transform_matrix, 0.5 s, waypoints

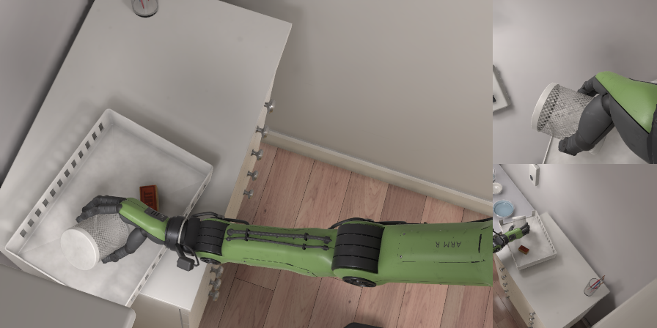R 742 -175 98, 76 46 -45, 63 -67 39, 70, tips 15 5 124, 21 90 125, 4 89 125, -13 89 122. Camera 493 101 1285, 0 -37 -93, -98 -18 7
matrix: 0.127 0.632 0.764 0.742 0.582 -0.672 0.459 -0.175 0.803 0.386 -0.454 0.098; gripper: 0.070; thumb: 0.015 0.005 0.124; index: 0.021 0.090 0.125; middle: 0.004 0.089 0.125; ring: -0.013 0.089 0.122

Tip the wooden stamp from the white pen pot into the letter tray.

matrix: 0.112 0.626 0.772 0.747 0.525 -0.697 0.489 -0.166 0.844 0.350 -0.406 0.107; gripper: 0.055; thumb: 0.016 0.031 0.122; index: 0.021 0.076 0.125; middle: 0.004 0.083 0.124; ring: -0.012 0.085 0.122
